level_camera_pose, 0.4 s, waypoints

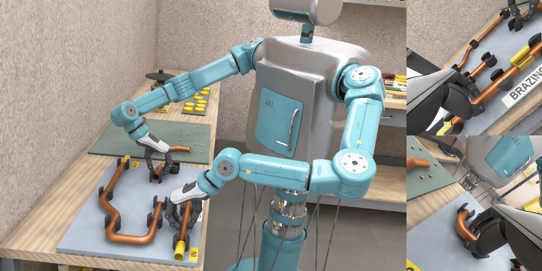R -101 600 1157, 4 100 -4, 100 -4 -4, 16, tips 15 30 124, 24 61 125, 6 61 126. L -1 602 871, 4 100 3, 100 -4 -9, 16, tips 16 -30 124, 24 -61 126, 7 -61 126. Base. Camera 634, 3 37 93, 100 -8 0
R475650539504600496600496496016t500500500i500500500m500500500 L500650468504600503600496491016t500500500i500500500m500500500 B500500500

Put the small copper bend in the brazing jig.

R475651539505600495600495495020t500498500i500502500m500502500 L499651467504600504599496490020t500501500i500497500m500498500
